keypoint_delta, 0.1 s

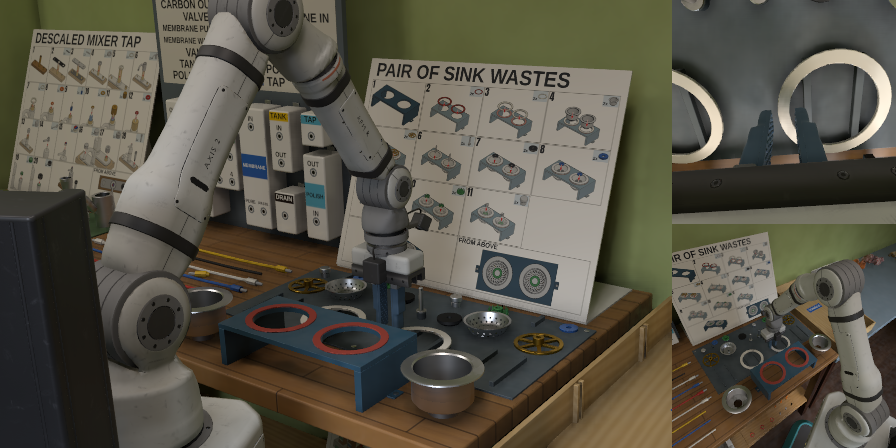R 58 582 1362, 1 100 0, 77 0 -64, 20. Camera 618, -1 29 96, 100 5 0

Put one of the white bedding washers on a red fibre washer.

R500513500500501500500501500
